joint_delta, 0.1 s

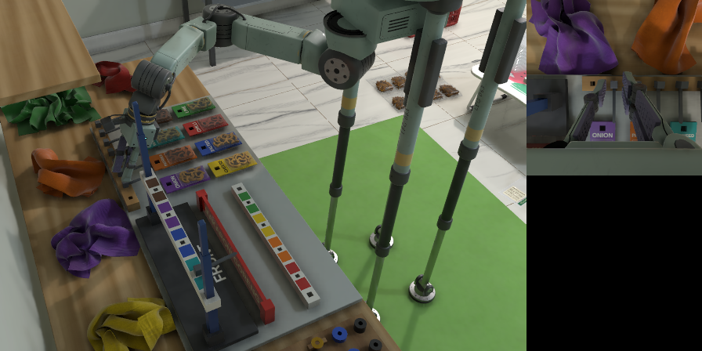R joints 57 91 -82 107 -105 81 49, 804 -26 850, 40 2 -92, 3 -100 0, 26. Torso joints 600. Base. Camera 915 1002 1742, -31 -67 -68, -91 42 0

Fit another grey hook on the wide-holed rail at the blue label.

R503493489509484492507500 B500500500
